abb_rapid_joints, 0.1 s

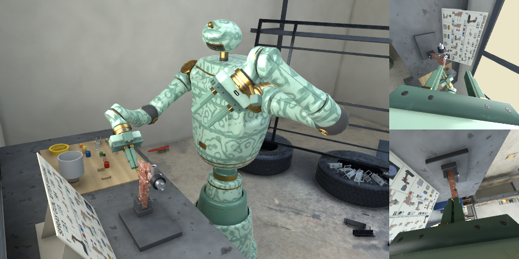R joints 59 -2 -42 71 94 -89 164, 534 129 177, 1 77 -64, -100 2 0, 3. L joints 2 90 42 112 -100 94 -110, 439 402 434, 62 -35 -71, 70 -18 70, 52. Torso joints 339. Base. Camera 887 1039 708, -51 -77 -37, -84 54 4
T_ROB_R: MoveAbsJ [59.2,-2.1,-41.9,71.2,94.3,-89.4,163.6], vmax, fine, tool0;
T_ROB_R: g_MoveTo 2.7;
T_ROB_L: MoveAbsJ [1.8,90.1,41.6,111.6,-100.5,93.9,-110.1], vmax, fine, tool0;
T_ROB_L: g_MoveTo 51.7;
Set_torso [338.7];
Set_base [0.0,0.0,0.0];

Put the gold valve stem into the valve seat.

T_ROB_R: MoveAbsJ [59.7,-3.8,-42.0,69.2,93.5,-88.3,162.9], vmax, fine, tool0;
T_ROB_R: g_MoveTo 0.1;
T_ROB_L: MoveAbsJ [1.8,90.1,41.6,111.6,-100.4,93.9,-110.1], vmax, fine, tool0;
Set_base [0.1,-0.1,0.0];
